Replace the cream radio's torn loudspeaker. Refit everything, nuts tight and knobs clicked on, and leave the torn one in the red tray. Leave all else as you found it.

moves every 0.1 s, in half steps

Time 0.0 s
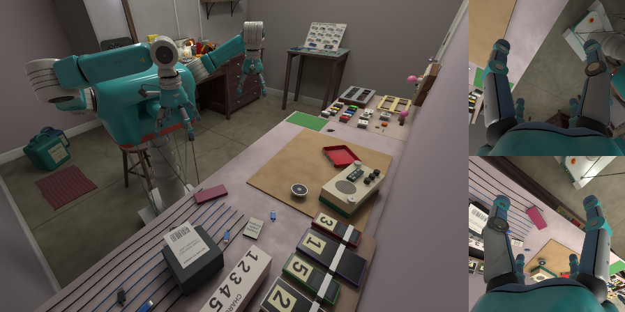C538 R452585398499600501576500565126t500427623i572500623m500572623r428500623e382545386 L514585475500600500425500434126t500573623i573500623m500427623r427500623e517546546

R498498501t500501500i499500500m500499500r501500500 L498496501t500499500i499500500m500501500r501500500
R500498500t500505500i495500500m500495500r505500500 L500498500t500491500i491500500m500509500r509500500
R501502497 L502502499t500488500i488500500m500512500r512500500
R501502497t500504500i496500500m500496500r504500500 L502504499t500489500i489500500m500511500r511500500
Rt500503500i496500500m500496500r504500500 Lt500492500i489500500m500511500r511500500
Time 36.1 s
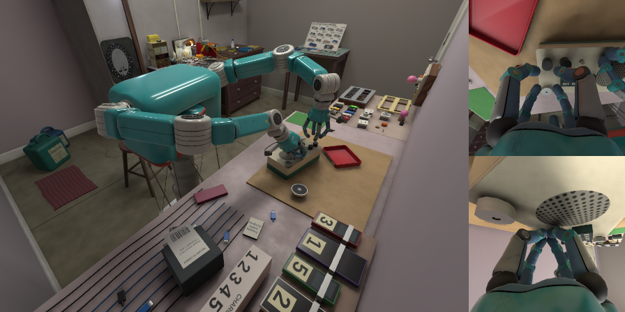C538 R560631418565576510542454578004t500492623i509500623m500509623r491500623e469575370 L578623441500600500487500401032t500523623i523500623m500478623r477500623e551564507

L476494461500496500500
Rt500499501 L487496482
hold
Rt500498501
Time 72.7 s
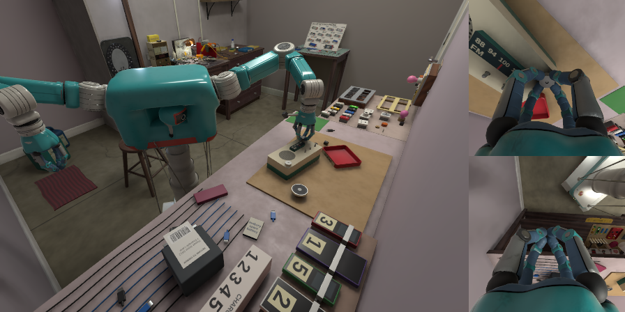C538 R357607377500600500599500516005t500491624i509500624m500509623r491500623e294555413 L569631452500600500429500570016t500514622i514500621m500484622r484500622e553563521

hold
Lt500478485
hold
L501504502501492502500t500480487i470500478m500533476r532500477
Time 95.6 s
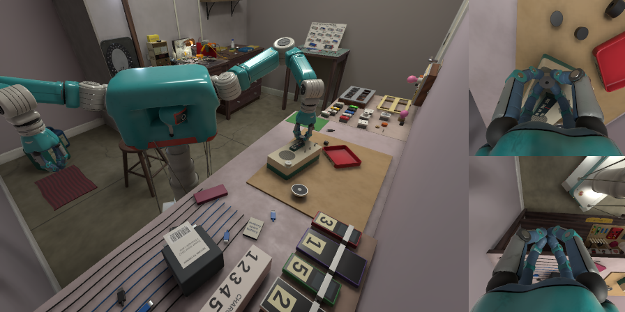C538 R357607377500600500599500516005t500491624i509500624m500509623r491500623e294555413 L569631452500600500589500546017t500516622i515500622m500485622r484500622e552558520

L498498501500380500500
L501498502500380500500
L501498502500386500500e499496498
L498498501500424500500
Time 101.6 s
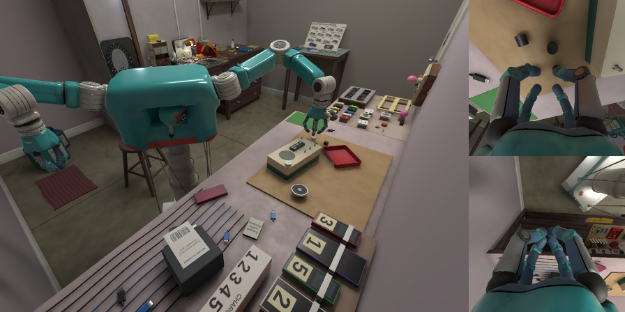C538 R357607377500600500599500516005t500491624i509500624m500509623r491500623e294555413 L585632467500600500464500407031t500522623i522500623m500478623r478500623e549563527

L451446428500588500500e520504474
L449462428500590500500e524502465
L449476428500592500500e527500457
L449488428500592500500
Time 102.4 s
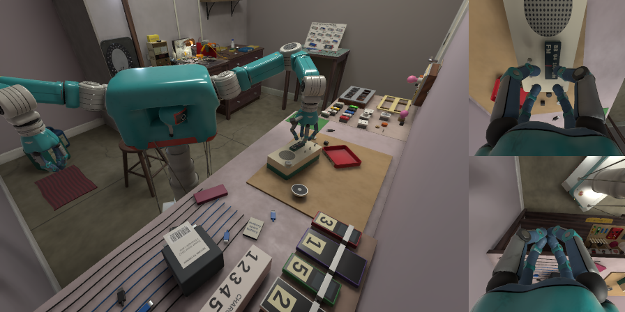C538 R357607377500600500599500516005t500491624i509500624m500509623r491500623e294555413 L564623435500600500402500517032t500523624i523500623m500477623r477500623e559561507

L449496428500592500500
L449496428500592500500
L449494428498592501500
L451494431498588501500
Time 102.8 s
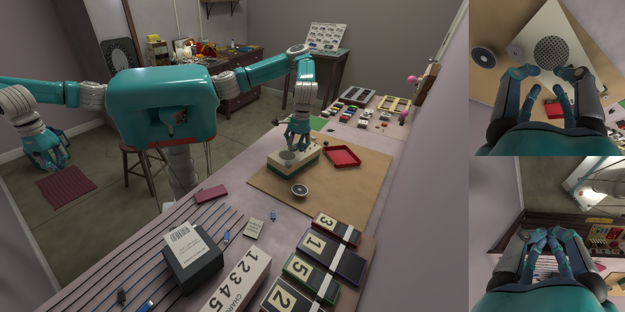C538 R357607377500600500599500516005t500491624i509500624m500509623r491500623e294555413 L553622419500600500435500576032t500523624i523500623m500477623r477500623e563560490

L457496439500578500500
L471496457500556500500e498492449
L483496475498534501500
L493496490498516501500
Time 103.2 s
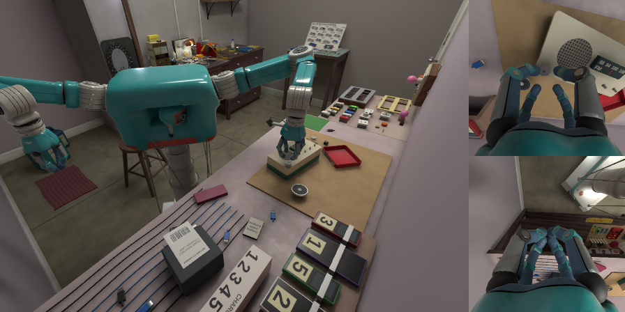C538 R357607377500600500599500516005t500491624i509500624m500509623r491500623e294555413 L546622409500600500474500596032t500523624i523500623m500477623r477500623e563559479

L498500501500504500500
hold
hold
hold
hold
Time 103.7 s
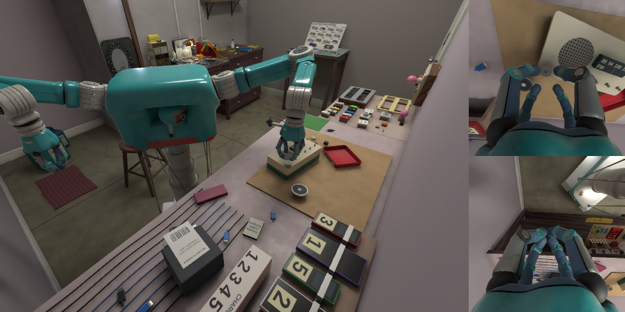C538 R357607377500600500599500516005t500491624i509500624m500509623r491500623e294555413 L546622409500600500476500597032t500523624i523500623m500477623r477500623e563559478

L500502500500518500500
L499508498499536498500
L501518497499548498500
L502526499500552500500
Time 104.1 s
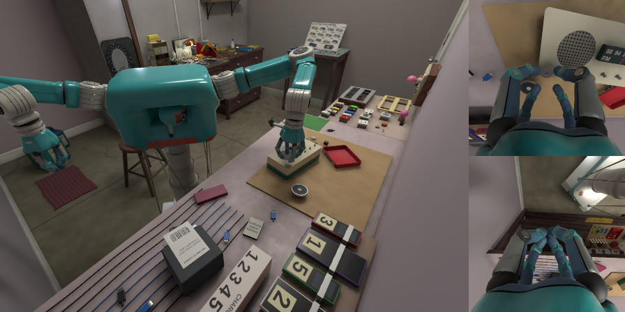C538 R357607377500600500599500516005t500491624i509500624m500509623r491500623e294555413 L546624408500600500498500600032t500523624i523500623m500477623r477500623e563560477

L502530499500536500500
L500530500500516500500
L498522501
L499512503
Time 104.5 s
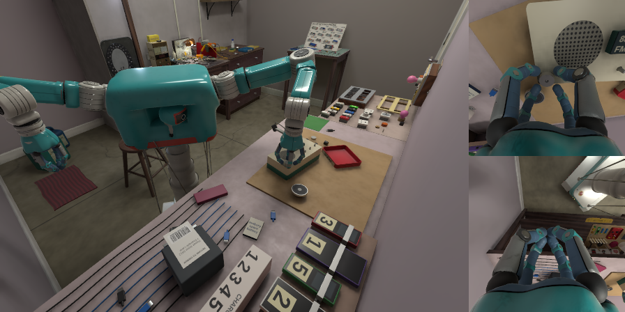C538 R357607377500600500599500516005t500491624i509500624m500509623r491500623e294555413 L546631408500600500515500599032t500523624i523500623m500477623r477500623e563561476

L501504502
hold
hold
L501496502t500495500i495500500m500505500r505500500
L501492502t500494500
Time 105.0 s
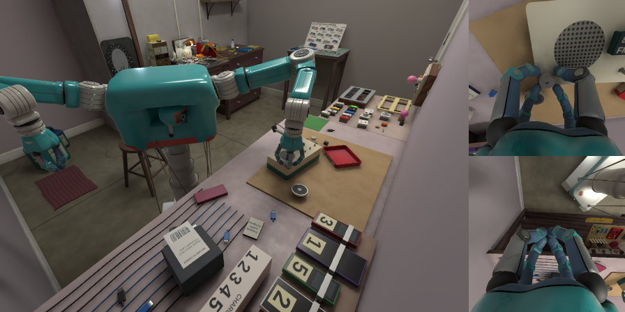C538 R357607377500600500599500516005t500491624i509500624m500509623r491500623e294555413 L546631408500600500515500599030t500522624i522500623m500478623r477500623e563561476

Lt500494500i494500500m500506500r506500500
Lt500495500i494500500m500506500r506500500
Lt500498499i498500499m500503499r502500499
L498498501498498501500t500489494i484500491m500517491r516500491
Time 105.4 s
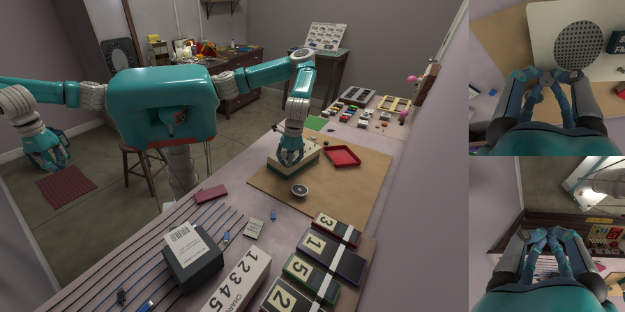C538 R357607377500600500599500516005t500491624i509500624m500509623r491500623e294555413 L546631408500600500515500599022t500517624i517500624m500482624r482500624e563561476

L498500501498494501500t500480487i472500481m500529480r528500481
L500504500500482500500t500476484i468500476m500533475r532500476
L498504501500450500500t500476483i467500475m500534474r533500475
L499504503500422500500t500476483r533500475
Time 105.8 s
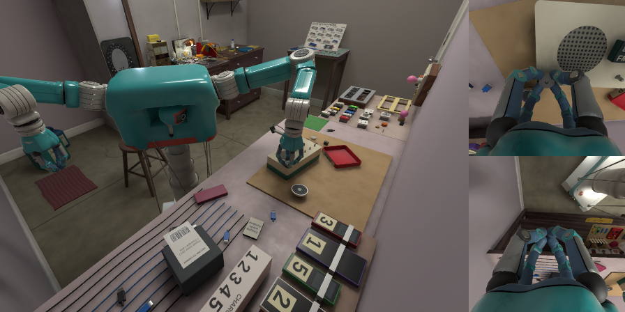C538 R357607377500600500599500516005t500491624i509500624m500509623r491500623e294555413 L546631408500600500497500600017t500515622i515500622m500484622r484500622e563562476

L501504502500438500500
L501502502500470500500m500534474
hold
hold
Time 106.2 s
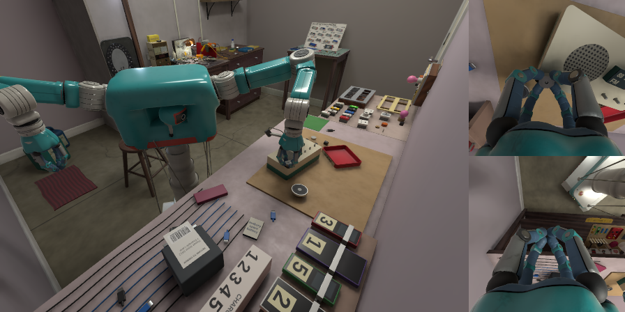C538 R357607377500600500599500516005t500491624i509500624m500509623r491500623e294555413 L546631408500600499468501595016t500514622i515500622m500484622r484500622e564562476

L501502502501454502500t500478486i469500478m500532477r531500478
L501502502501408502500t500480488i472500481m500529480r528500481e497496495
L501502502502388499500t500482489i474500483m500527482r526500483
L501502502502386499500t500483490i476500485m500525484r524500485
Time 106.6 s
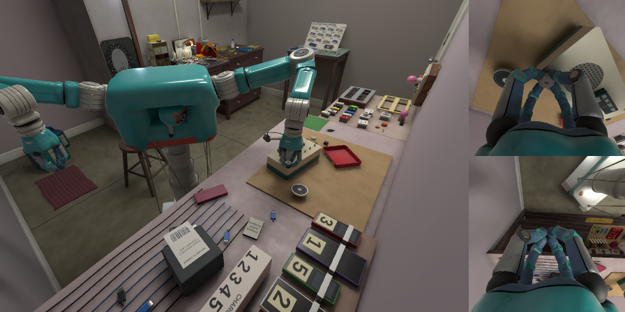C538 R357607377500600500599500516005t500491624i509500624m500509623r491500623e294555413 L546631408500600500424500565017t500515622i515500622m500484622r484500622e563561476

L501502502501386502500t500484490i477500486m500524485r523500486
L502502504501386502500t500485491i478500487m500523486r522500487
L502502504500386500500t500485492i479500488m500523487r521500488
L502502504500388500500m500522487e498494501
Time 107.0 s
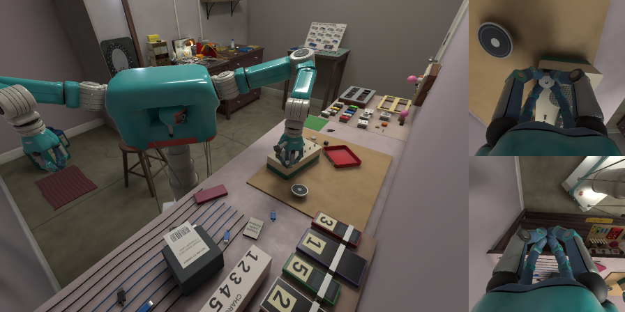C538 R357607377500600500599500516005t500491624i509500624m500509623r491500623e294555413 L546631408500600500401500488017t500515622i515500622m500484622r484500622e563561476

L502502504500388500500t500485492i480500488m500521488r520500489
L502502504501386502500
L500502504501386502500
L500500504501386502500t500485492i480500489
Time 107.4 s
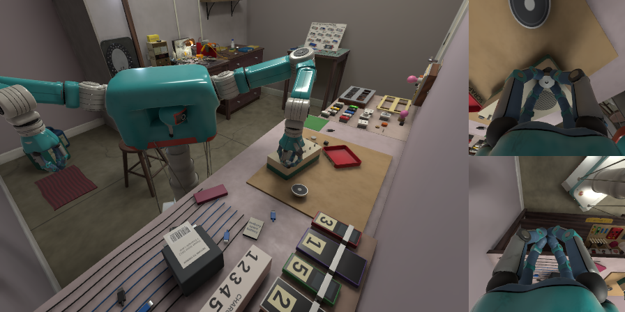C538 R357607377500600500599500516005t500491624i509500624m500509623r491500623e294555413 L546631408500600499442499419017t500515622i515500622m500484622r484500622e563561476

L500500504501386502500
L500502504503386501500e499494498
L500500504502386499500
L500500504502386499500
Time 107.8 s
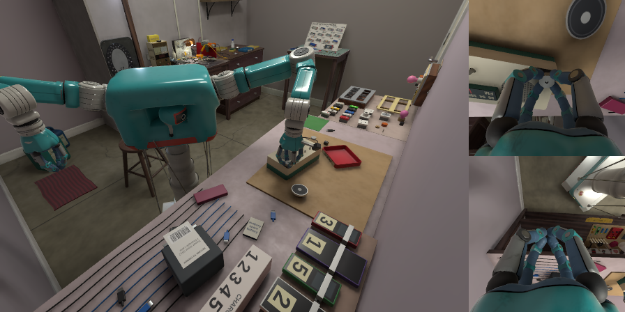C538 R357607377500600500599500516005t500491624i509500624m500509623r491500623e294555413 L546631408500600500521500402018t500515622i515500622m500484622r484500622e563560476

L500500504501388502500
L499500503501388502500
L499500503500386500500
L499500503500386500500
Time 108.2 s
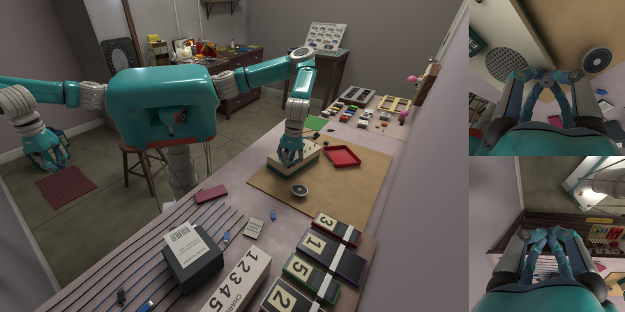C538 R357607377500600500599500516005t500491624i509500624m500509623r491500623e294555413 L546631408501600500587499450018t500515622i515500622m500484622r484500622e563560476

L499500503501388502500e497494499
L499500503501388502500
L499498503501388502500
L499498503500388500500
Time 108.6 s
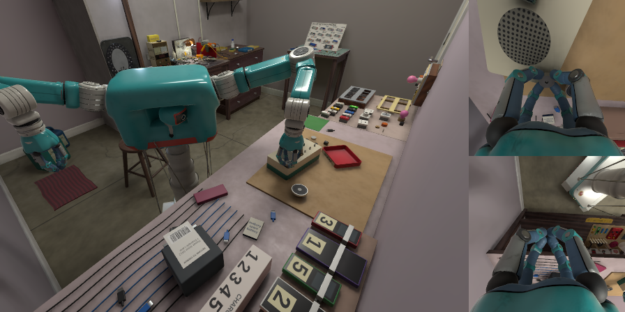C538 R357607377500600500599500516005t500491624i509500624m500509623r491500623e294555413 L546631408500600500595500530018t500515622i515500622m500484622r484500622e563560476

L499498503500386500500
L499498503500394500500
L501498502501434502500
L501500502500476500500
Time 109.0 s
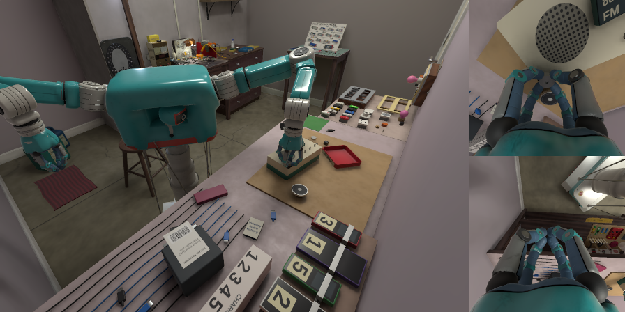C538 R357607377500600500599500516005t500491624i509500624m500509623r491500623e294555413 L546631408501600500556500583018t500515622i515500622m500484622r484500622e563560476

hold
hold
L501498502500506500500t500489494i485501492m500516492r515501492
L501498502500520500500t500496498i495500498m500506498r505500498
